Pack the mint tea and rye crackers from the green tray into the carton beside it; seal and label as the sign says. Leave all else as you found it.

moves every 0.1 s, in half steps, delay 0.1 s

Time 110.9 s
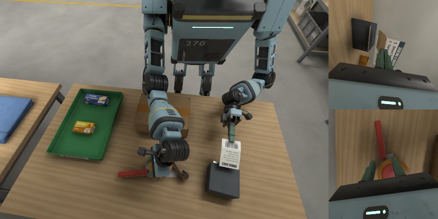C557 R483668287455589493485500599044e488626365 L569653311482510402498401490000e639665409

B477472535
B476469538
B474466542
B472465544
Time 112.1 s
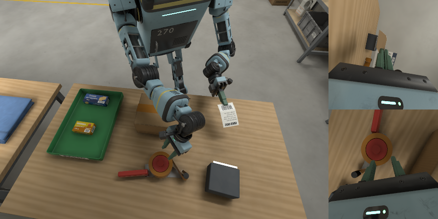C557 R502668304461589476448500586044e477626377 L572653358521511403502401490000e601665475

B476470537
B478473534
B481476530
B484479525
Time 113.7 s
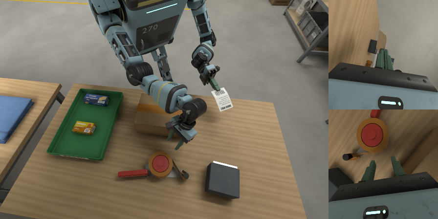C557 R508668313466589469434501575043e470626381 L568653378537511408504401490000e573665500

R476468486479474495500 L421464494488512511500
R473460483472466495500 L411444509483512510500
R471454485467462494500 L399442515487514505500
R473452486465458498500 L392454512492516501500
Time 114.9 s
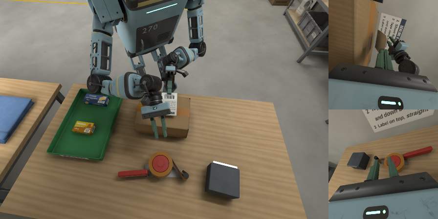C557 R496642312526546415403514478024e413644382 L501646365492510401500401490000e552666477

R502486546486450524500 L476496486501508498500
R504492554492450526500 L493500495500504500500
R505494559502450526500
R507500566509448526500
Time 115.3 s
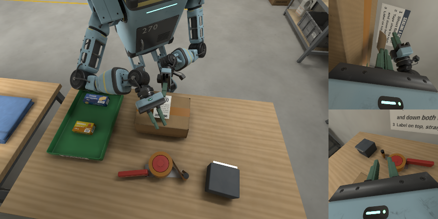C557 R496640323548547426418494444024e398635380 L498646363488511401499401490000e552664474

R506504572516448523500 L500498500
R504506574521450519500
R502504570523456516500
R501504562525464513500e487474494
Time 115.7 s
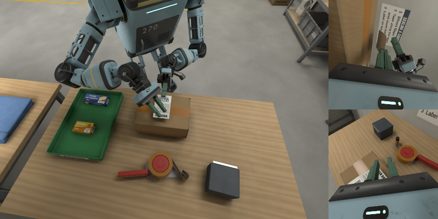C557 R497640337561561450442492419024e391626379 L497646363488510401499401490000e552664474

R501504547520472509500
R501504530514482505500
R500502514508492503500
hold
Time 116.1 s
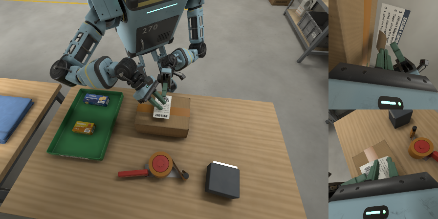C557 R497641346564570469458500409024e389622378 L498646363488510401499401490000e552664474

hold
hold
R502522501 L500516500
R500546503 L498530499
R499562504 L498538499
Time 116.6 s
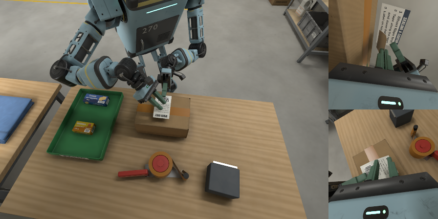C557 R497643347564571470458500409024e389623378 L498647363488510401499401490000e552665474

R498566503 L498538499e496506512
R500560503 L500536500
R500548503 L500528500
R502538501 L500518500
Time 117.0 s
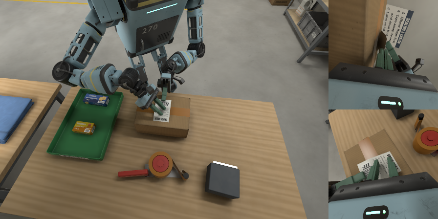C557 R497656348564571470458500409024e388627381 L497655363488510401499401490000e551666477

R500530500
R499524502
R498520506502498504500
R498520506
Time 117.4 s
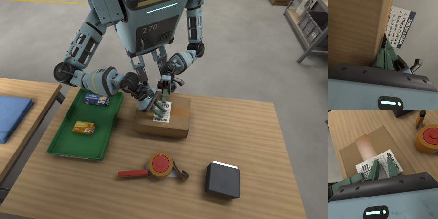C557 R498660347565569469457500409023e387629382 L497658363489512401499401488000e550667478

hold
hold
L500500500500500500500
hold
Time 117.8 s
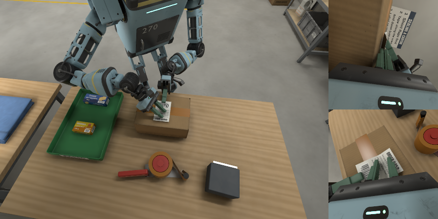C557 R498660347566569469458500409023e387629382 L497658363489512401499401488000e550667478

hold
hold
R499512504 L501496498497500500513
R498510503
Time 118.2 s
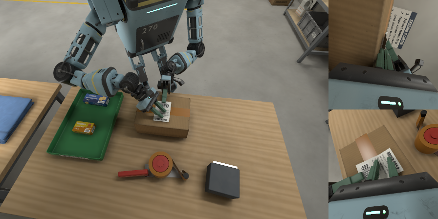C557 R498661347565570470458500409023e387629382 L497659363489513402499401487002e550667478

R499506502
L500508503
L502504518498500499500
L504500537
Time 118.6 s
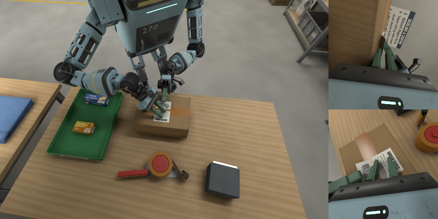C557 R497661348565570470458500409024e387629382 L497657364489511401499401489013e550667479

R500504500 L504502549498500499500
L507506546
L505516531
R500504503 L502522514
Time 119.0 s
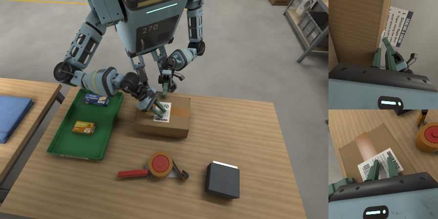C557 R497661348565570470458500409024e387629382 L498657373489510401499401490012e552669485

R502504514 L501524506
R504504529
R504504539
R505504542
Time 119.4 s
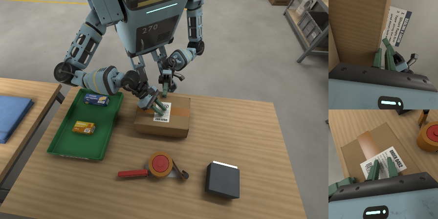C557 R498661352564570470458499409023e387630383 L499658374489508401499400492010e552670488

R506504541
R505504538502500501500
R504504537
R504502537
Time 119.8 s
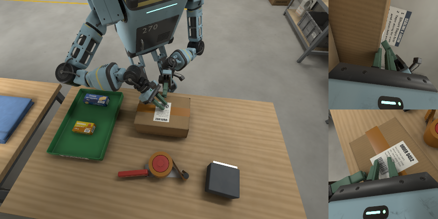C557 R499661360564570470458500409022e387632384 L499658374489508401499400492010e552670488

R503496534
R503490527
R502488511
L500520503
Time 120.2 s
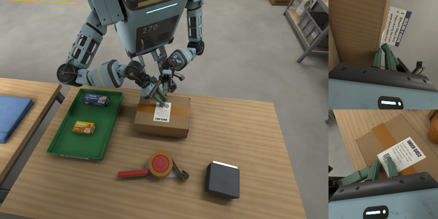C557 R499660365564571470458500409023e388632384 L499658374489507401499400493011e552670488

R502496504
hold
R502492501501500498540 L502516501507500500540
R499474492501500498540 L509492504507500500540
R494452481500500500540 L523466506508500499540
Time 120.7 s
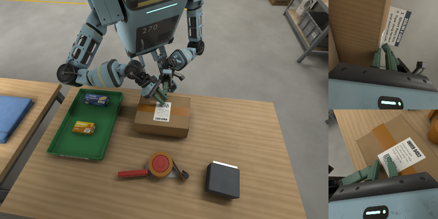C557 R499656364565570470458500409036e387631384 L499656375488508401500400492026e553669488

R491436471500500503534 L560450498507500497540
R488424462 L598442488501498498529
R488406455 L606448488
R484406460 L595450490
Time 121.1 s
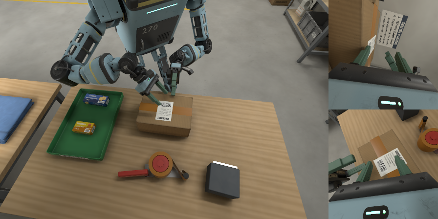C557 R497642358564571471458500409063e387625380 L513647374488510401499401490070e563666486

R486428471 L571462493
R492454480 L547476496
R497480490 L524490497
R498492496
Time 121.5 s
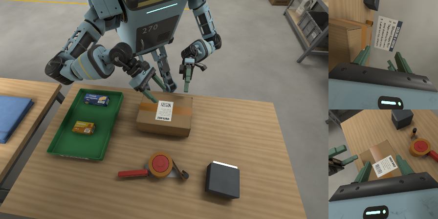C557 R495629352564571470458500409070e388617376 L526639373488510401499401490070e578659485

hold
R500500500
hold
hold
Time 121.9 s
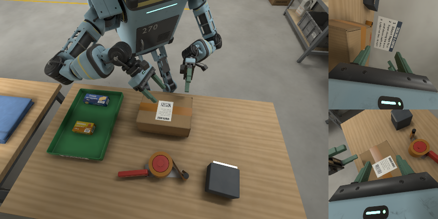C557 R495628352564571470458500409070e387617376 L526639373488510401499401490070e578659485

L500500500
hold
hold
hold
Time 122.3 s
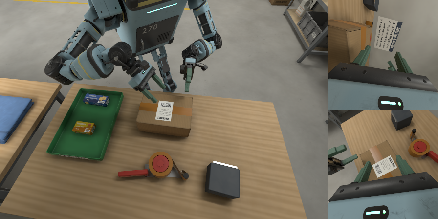C557 R495628352564571470458500409070e387617376 L526639373488510401499401490070e578659485

hold
hold
hold
hold
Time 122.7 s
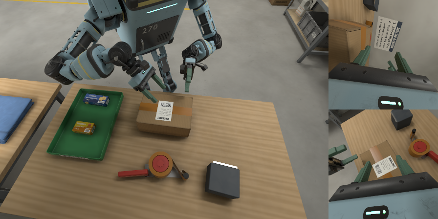C557 R495628352564571470458500409070e387617376 L526639373488510401499401490070e578659485

done
